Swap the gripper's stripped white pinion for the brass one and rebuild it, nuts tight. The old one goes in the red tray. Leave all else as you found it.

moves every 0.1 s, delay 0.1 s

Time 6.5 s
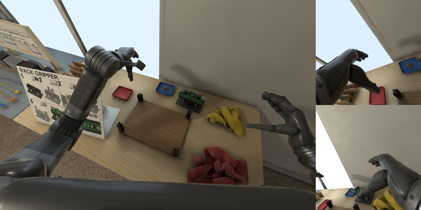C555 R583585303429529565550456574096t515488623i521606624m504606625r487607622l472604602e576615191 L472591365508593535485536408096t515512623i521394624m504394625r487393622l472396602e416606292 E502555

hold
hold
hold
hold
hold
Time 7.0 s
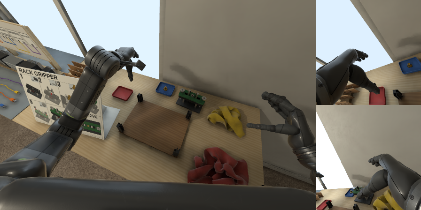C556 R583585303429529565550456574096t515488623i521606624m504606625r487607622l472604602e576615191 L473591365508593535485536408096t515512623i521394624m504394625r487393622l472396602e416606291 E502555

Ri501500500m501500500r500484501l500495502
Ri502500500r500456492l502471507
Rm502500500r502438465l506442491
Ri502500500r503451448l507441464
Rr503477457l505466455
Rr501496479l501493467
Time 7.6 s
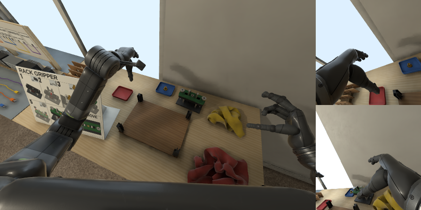C556 R583586303429529565550456574096t515488623i523605624m506606625r490540581l479540584e576615190 L472591365508593535485536408096t515512623i521394624m504394625r487393622l472396602e416606291 E502555

Rl500501486
Rr500501496l501500495
Rl500499497 Li499500500m500504500
Rr500500498 Li498500500m500524497r500516501l500505502
Rr500500499l500500499 Li496500500m501551480r500543492l502529507
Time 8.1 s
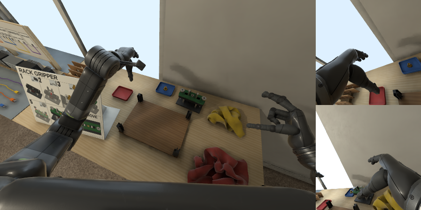C556 R583586303429529565550456574096t515488623i524605624m506606625r490540567l479539560e576615190 L472591365508593535485536408096t515512623i521394624m504396625r487393622l472396602e416606291 E502555

Li495500500m502555456r502563465l506558492
Lm502535456r503549448l507559464
Lm501513472r502523457l505534455
Lr501504479l501508465
Lm500501495l500500488
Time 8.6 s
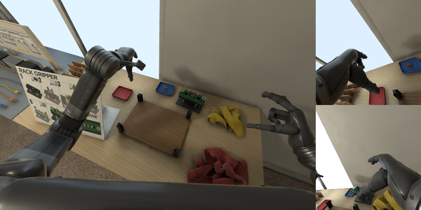C556 R583586303429529565550456574096t515488623i524605624m506606625r490540567l479539559e576615190 L472591365508593535486536408071t515512623i515396624m506456578r490460572l479462569e416606291 E502555

R499499502t500502501i500496501m500498500 Lt500499500i500502500r500500496l500500495
R499499513499501499500t500507501i500490501m500493500 Lt500493501i500507501r500499496
R499499528497501498500t500511501i500486501m500488500 Lt500488501i500512500
R499499544495502497500t500512501i500488500m500488500 Lt500485501i500508499
R499499554494503496500t500512500i500489500m500488500e540507547 Lt500487500
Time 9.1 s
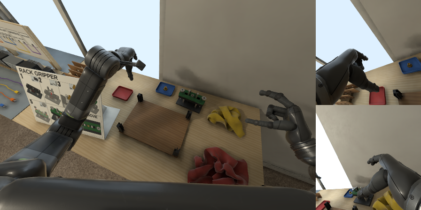C556 R583585310430532564550457575084t515496624i524593626m506597625r490540567l479539559e585616197 L473591365508593535485536408056t515503624i515408627m506456574r490460566l478461560e416606291 E502555

R496502558493504493500t500512500i500489500m500488500e531511559 Lt500487500i500506499
R491506557490506491500t500512500i500489500m500488500e516514565 Lt500486500i500511500
R481512548486509486500t500513500i500489500m500488500e498517567 Lt500487500i500514500
R473516537482512481500t500511500i500495500m500488500e486516565 Lt500489500i500513500
R468516527478514477500t500509500i500494500m500495500e485511568 Lt500491500i500512500
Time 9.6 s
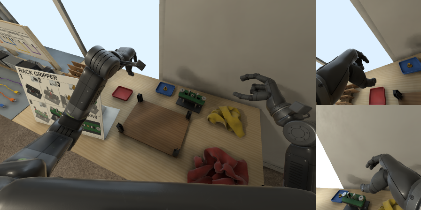C556 R578590336443554563551463578048t515515625i524577626m506579625r490540567l479539559e591623228 L472591365508593535485536408029t515483624i515422625m506456574r490460566l478461560e416606291 E502555

R469512520477515475500t500502500m500495500e483504573 Lt500492500i500510500
R470510518477515474500t500503500e479498577 Lt500497500i500504500
R471510518478515475500t500508499i499495499m500494499r500500499 Lt500497500i500503500
R475508515481513478500t500501500i500499500m500499500 Lt500498499i500503499l501500499
R480506511484510483500 Lt501481494i502519494m500500498r500500498l501500498
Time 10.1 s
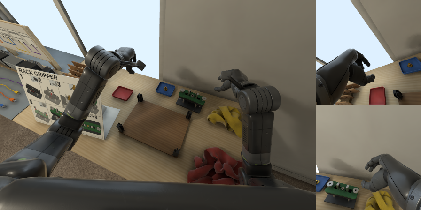C556 R565598346488589544557470577032t515524624i523570625m506571625r490540566l479539559e581622263 L473591365508593535486536408016t515475624i516432625m506456574r490460566l478461560e416606290 E502555

R489503505490506490500t500497500 Lt500499500i500501500m500501500r500501500l501500500
R496501501496502496500i500501500 Lt501484496i502514496m500500498r500500499l500500499
Lt499509503i498490503m500500501r500500501l500500501
hold
hold
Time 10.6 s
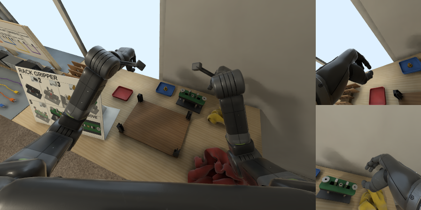C556 R562600348502594533558472576035t515522624i524572625m506572625r490540566l479539559e578619270 L473591365508593535485536408002t515465623i516441624m506456573r490460565l479461559e416606290 E502555

hold
hold
L500498498
R500498498
L500498498
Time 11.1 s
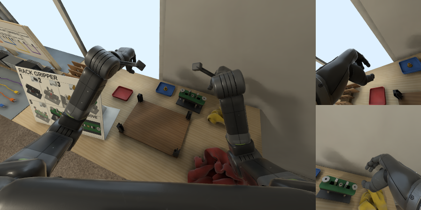C556 R562600348502594533558472576035t515522624i524572625m506572625r490540566l479539559e579619270 L473591364508593535485536408013t515473624i515434625m506456574r490460566l479461560e416606290 E502555

hold
hold
hold
R500499500e516493504
Re533484507
Re542477508
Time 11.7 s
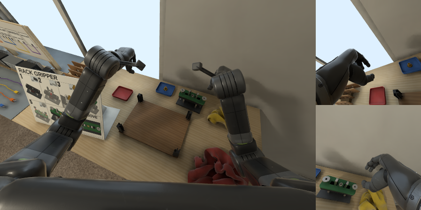C556 R562600348502594533558472576035t515522624i524572625m506572625r490540566l479539559e585616271 L473591364508593535486536408013t515473624i515434625m506456574r490460566l479461560e416606290 E502555

R500499499e540473508
Re538471509 L500499499
Re535469509
Re532468509
Re529466508
